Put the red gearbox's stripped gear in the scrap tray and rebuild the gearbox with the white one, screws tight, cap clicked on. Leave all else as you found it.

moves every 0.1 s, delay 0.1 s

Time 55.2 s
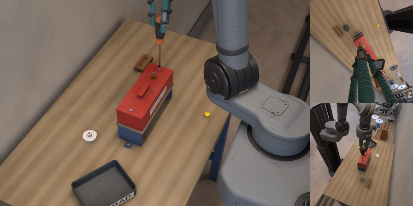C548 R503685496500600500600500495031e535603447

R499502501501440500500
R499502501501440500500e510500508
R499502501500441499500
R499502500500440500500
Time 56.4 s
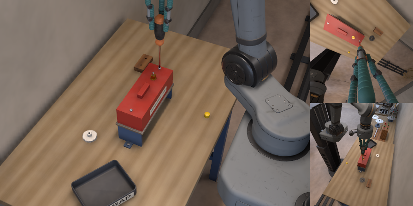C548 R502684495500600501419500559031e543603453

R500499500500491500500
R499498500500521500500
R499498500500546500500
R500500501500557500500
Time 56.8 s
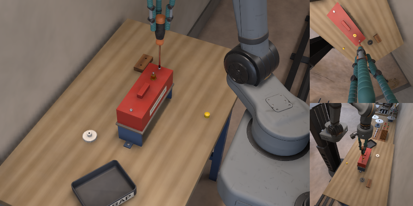C548 R502684495500600500411500546031e544603454

R500500502500559500500
R500500502500558500500
R500500501500558500500
R501500501500558500500
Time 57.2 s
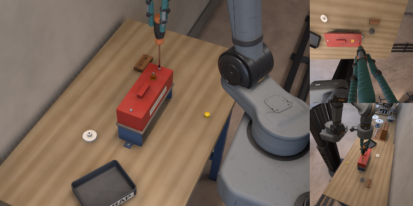C548 R502684496500600500479500598031e541603452

R501500501500559500500
R501500501500559500500
R501500501500558500500
R502500501500558500500
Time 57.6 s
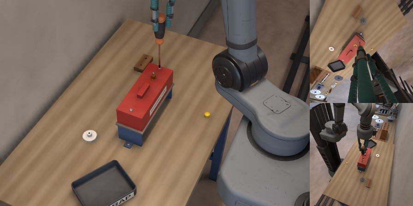C548 R503684496500600500563500577031e538603450

R502499500501558500500
R502499500501558500500
R501500499500559500500
R501501499500559500500
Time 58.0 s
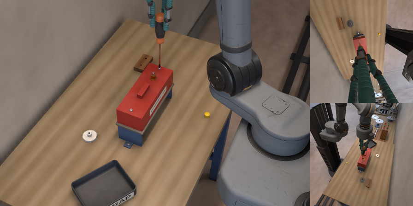C548 R503684496500600500600500500031e536603447

R501500499500559500500
R501500499500559500500
R500500499500558499500
R500500499500558499500
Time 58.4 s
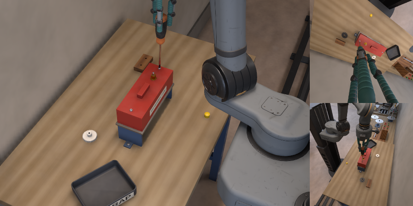C548 R504684496499600500562500422031e533603445

R499500499500559499500
R500502499500558500500
R500503499501553500500
R500503499501533499500
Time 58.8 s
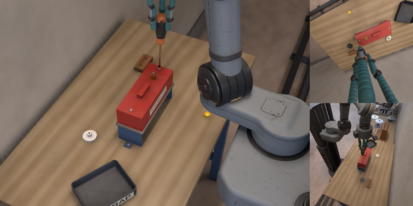C548 R504684495500600500478500402031e530604443

hold
hold
hold
R501502501500475499500
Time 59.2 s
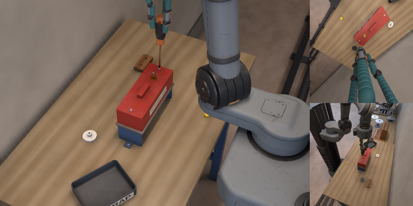C548 R503685495500600501451500413031e529604442

R501502502500450499500
R501502502500441499500
R502502502500440499500
R501502502500440499500
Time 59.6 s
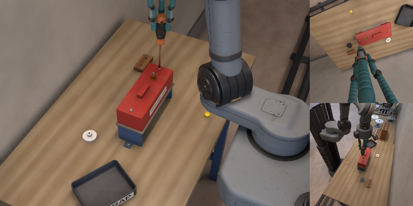C548 R503684495500600500506500400031e530603443

R501502502500440499500
R500502502500440499500
R500502502500440499500
R500502502501440499500
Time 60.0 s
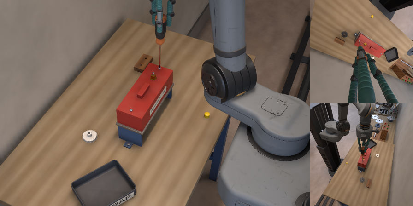C548 R503684496500600500582500443031e533603445

R500502501501440500500
R500502502500440499500
R499502502500440499500
R499502501500440499500
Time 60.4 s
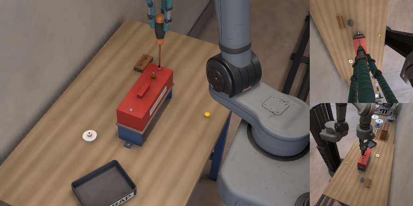C548 R503684496500600500596500527031e536603448

R499502500501440500500
R499502499501440500500
R499502500501440499500
R499502500500440499500
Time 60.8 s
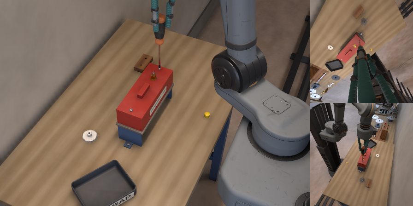C548 R503684496500600500539500592031e538603450

R500502500500440500500
R501502499500440500500
R501502498500440500500
R500502499501440499500
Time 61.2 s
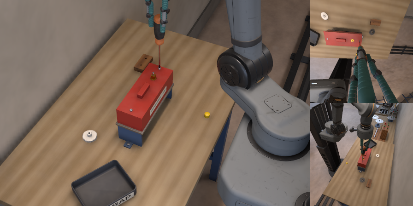C548 R502684496500600500453500588031e541603452

R501501499500443499500
R501500500500464500500
R501498500500491500500
R500498500500522500500
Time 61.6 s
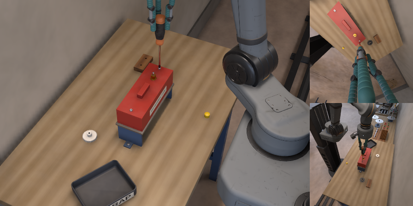C548 R502684495500600500406500533031e544603454

R499499501500547500500
R499500501500557500500
R500500501500558500500
R500500501500558500500
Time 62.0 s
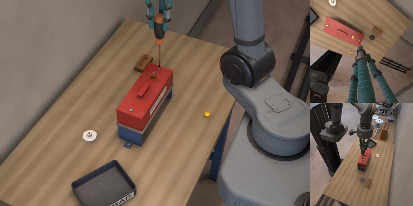C548 R502684495500600500439500579031e542603453

R500500502500559500500
R501500502500559500500
R501500501500558500500
R501500501501558500500
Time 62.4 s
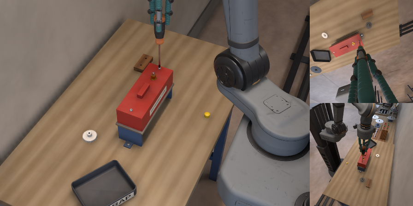C548 R502684496500600500523500597031e539603451

R501500501501559500500
R502500501500559500500
R502500501500558500500
R502499500501559500500
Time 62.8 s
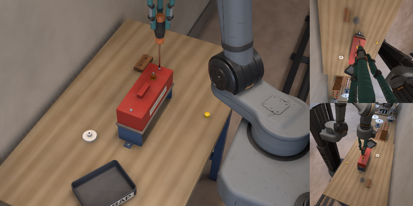C548 R503684496500600500590500543031e536603448

R501499499501559500500
R501500499501558499500
R501500499500558499500
R501500499500559500500
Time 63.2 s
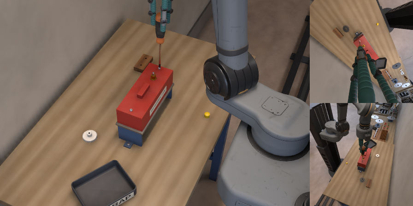C548 R504684496500600500590500457031e533603445

R501500499500558500500
R500500498500558500500
R499501498500559499500
R499502499500558499500
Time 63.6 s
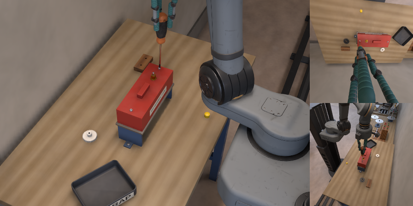C548 R504684495500600500523500403031e531603443

R500503499500553500500
R500503500500533500500
R500502500500512499500
hold
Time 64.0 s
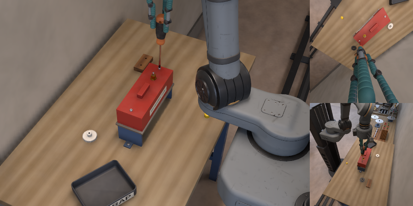C548 R504684495499600500452500412031e528604442

hold
R501502501500474499500
R501501501500449499500
R501501502500441499500
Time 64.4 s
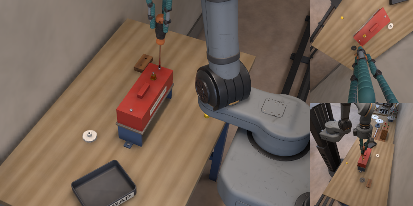C548 R503684495500600500474500403031e529604442

R502501502500441499500
R502501502500441500500
R501501502500440499500e510498507
R500501502501441499500
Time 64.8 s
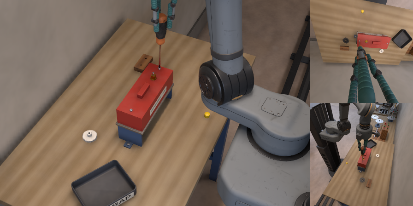C548 R504684495500600500549500413031e531603444

R500501502500441499500
R500501502500441499500
R499501501501442499500
R500501501501442500500
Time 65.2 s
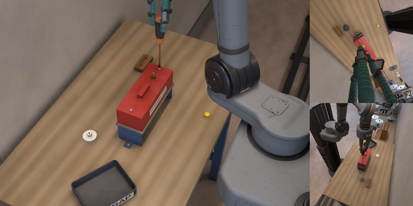C548 R503684496500600500600500496031e535603447

R500501501500441500500
R499501501500441499500
R498501500501442499500
R499501500501441499500
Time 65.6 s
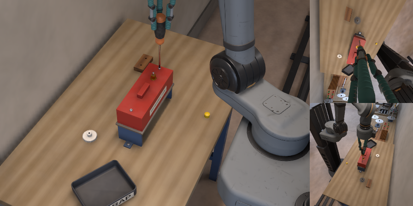C548 R503684496500600500566500575031e538603450

R499501500500441500500
R500501500500442500500
R500501499500442500500
R500501498501441499500
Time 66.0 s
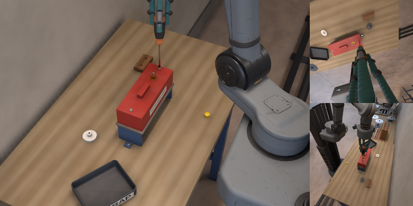C548 R502684496500600500494500600031e540603452

R500501498501441499500
R500501499500442499500
R501501500500446499500
R501501500500466500500
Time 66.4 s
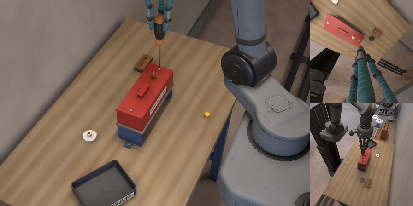C548 R502684495500600500413500550031e544603454

R500501500500488500500
hold
hold
R500493499
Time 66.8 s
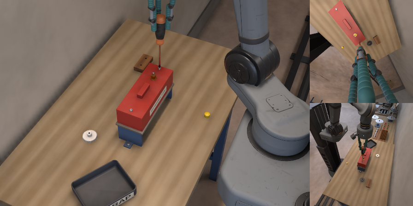C548 R502684495500600500405500531031e544603454

R500485499500503500500
R499483496500513500500
R497485492500525500500
R495491488500538500500
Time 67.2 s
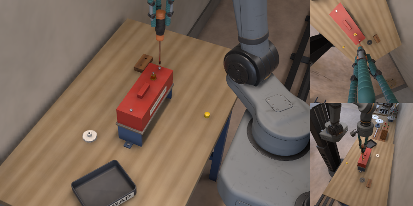C548 R502679494500600500408500539031e544603453

R494497485500547500500
R494500484500551500500
R494500484500553500500
R494500484499553500500
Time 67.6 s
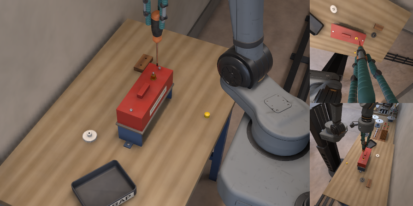C548 R500677489500600501452500588031e543602448

R494500484499553500500
R494500484500553500500
R494500484500553500500
R494500484500553500500
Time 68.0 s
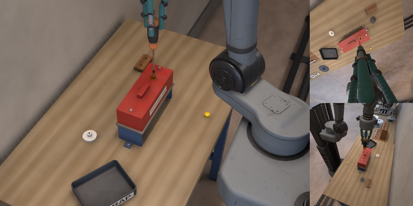C548 R497677482500600500530500595031e540601441

R494499484500553500500
R494499484500553500500
R493500484500553500500
R493500484500553500500
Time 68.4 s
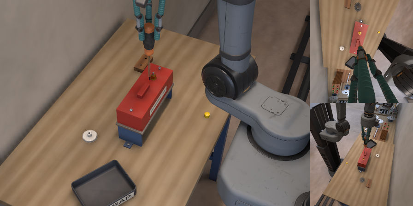C548 R495677475500600500590500544031e537601434

R494500484500553500500
R495500484500553500500
R494500484500553500500
R494499484500552500500
